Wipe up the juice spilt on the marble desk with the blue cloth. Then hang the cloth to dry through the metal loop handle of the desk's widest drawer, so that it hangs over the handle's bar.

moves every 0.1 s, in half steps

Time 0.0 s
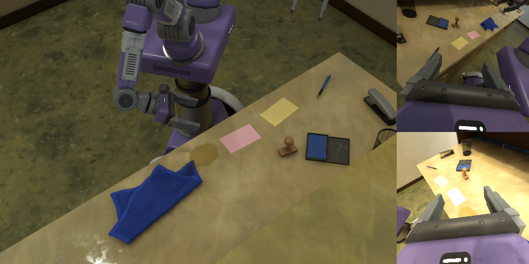C551 R476800505589545505507498400094e444716545 L575803625468545417405483528094e541725688

hold
R500504500 L500504500
R500516500e500516500 L500516500e500516500
R500530500e500532503 L500530500e500532500
R500544500e500542500 L500544500e500542500
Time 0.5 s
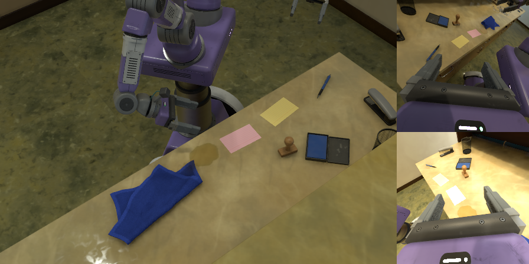C551 R476805505589545505507498400094e444719544 L575808625468545417405483528094e541729688

R500552500e499546494 L500550500e504546501
R500550500e499546494 L500550500e504546501
R500542500e500542500 L500542500e500542500
R500540500e500540500 L500540500e498540499
R500540500e500540500 L500540500e500540500
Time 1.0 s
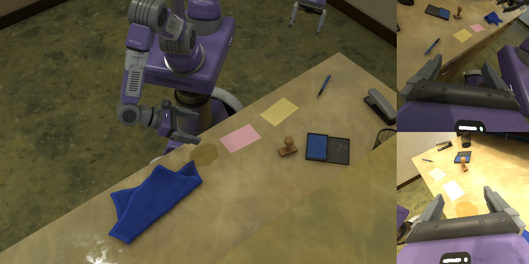C551 R476818505589545505507498400094e443732544 L574821625468545417405483528094e542741688

R500540500e500540500 L500540500e500540500
R500538500e500540503 L500540500e500540500
R500536500e500538503 L500536500e497540500
R500530500e502536507 L500528500e494534501
R500516500e502522507 L500516500e494522501
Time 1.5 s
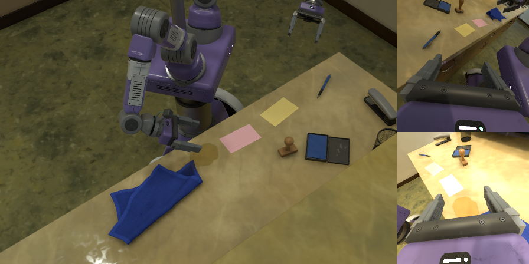C551 R476828505589545505507498400094e444742544 L575830625468545417405483528094e541752688

hold
hold
hold
hold
R499502502500500500460 L498502499500500500460
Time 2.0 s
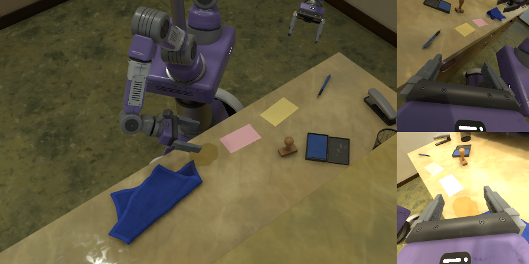C551 R476828505589545505507498400094e444743545 L574830625468545417405483528094e541753688

R489506504498506499460 L492502491500500500460
R474510508500512497460 L483502479501500498460
R452518514498520496500 L468504460502500497500
R433526522498528493500 L451506442504500498467
R422528526496532492460 L442508431505500496500
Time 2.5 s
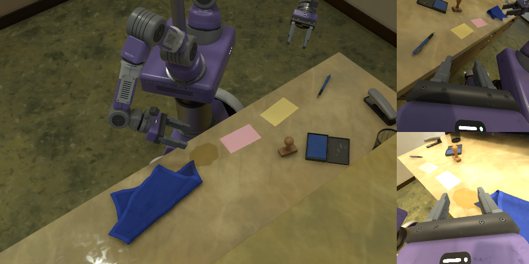C551 R464832509590542488489496401060e440744544 L566832615468547418405484528047e539750686

R418530525496534492460 L437508424504500495500
R418532525496534492460 L437508421504500495500
R417532527496534492500 L437508421505500496500
R417530527496536492500 L436508423505500496500
R417532527496536492500 L436510423504500495500
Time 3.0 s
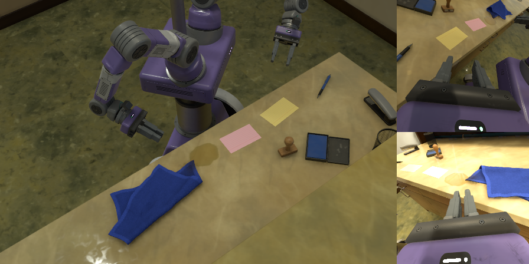C551 R440841516584534457456494410013e428753540 L548834593470552420405487527047e535746678

R418538528496534492500e429554494 L436510423504500495500
R421546528496534492500 L436508423505500496500
R427556527496534492500 L436508423505498496500
R435568526496534492500 L436508423504498495500
R446580524496532492500 L436508423504500495500
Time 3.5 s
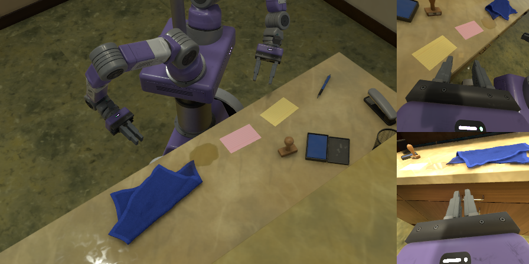C551 R420856524568525431429496429013e407773539 L530837571473557422404490526047e535746666

R455586523498530493500 L436508423505500496500
R469590521498528496500 L437508421505500496500e488506433
R481594518498524496500 L437508421504500495500
R485596516498522496500 L437508421504500495500
R488596516498520496500 L437508421504498495500
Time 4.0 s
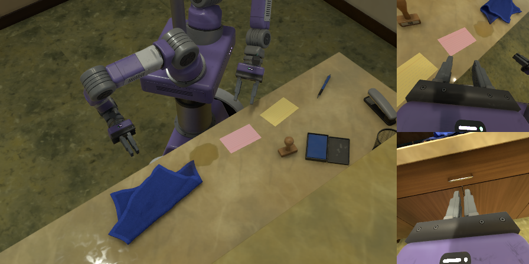C551 R413882529550520416414498448013e393801544 L512839550475561425404492526047e531749647

R491592516498518496500 L438506423504498495500
R492584514498518496500e491590521 L437506421504500495500
R494562511500514497500e500568513 L438508423504500495500
R496538505501508498500e504540505 L437508421505500496500
R498518503 L436506423505498496500
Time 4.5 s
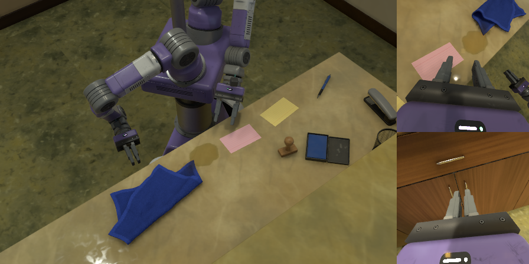C551 R411899532540517410409500459013e390822549 L494841528477566428403495526047e517752627

L437508424504498495500
L437506421504500495500
L437508421504500495500
L438508423504500495500
L436506423504500495500
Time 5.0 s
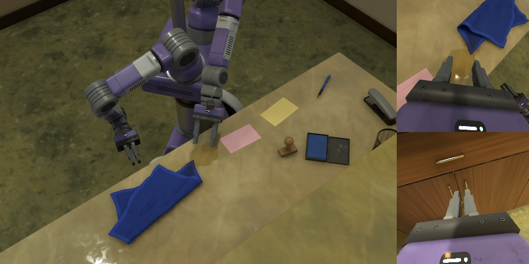C551 R411899532540517410409500459013e390823549 L476844507481570431403498525047e506763611

L443506426504498495500
L450506437
L464504455501500498500
L479502471
L493500487
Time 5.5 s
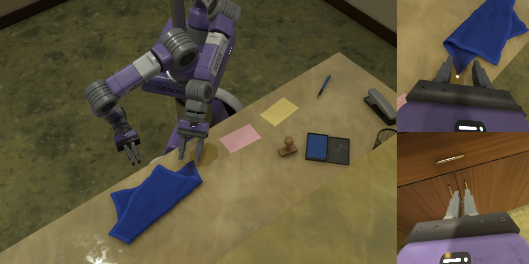C551 R411899532540518410409500459013e390823549 L466845494482572433403499525047e499778601

hold
hold
hold
L499504492
L495512484
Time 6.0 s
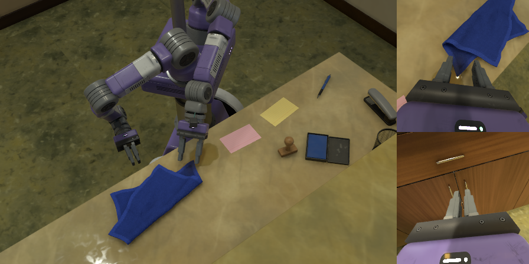C551 R411899532540517410409500459013e390823549 L466846492482571432403500525047e498779600

L494520475
L493524470
L495522474
L495518481
L497512488
